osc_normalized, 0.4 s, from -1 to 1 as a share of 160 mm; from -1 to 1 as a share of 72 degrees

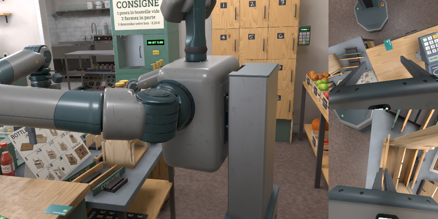R 562 -492 134, 0 0 -100, 98 19 0, 8. L 544 119 360, 0 0 -100, 0 100 0, 128. Base. Camera -264 891 724, 42 -87 -28, -91 -42 -5

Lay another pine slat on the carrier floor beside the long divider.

[0.000, 0.000, -0.284, 0.000, -0.004, 0.000, 1.00, 0.000, 0.000, 0.000, 0.000, 0.000, 0.000, -1.00, 0.000, 0.000, 0.000]
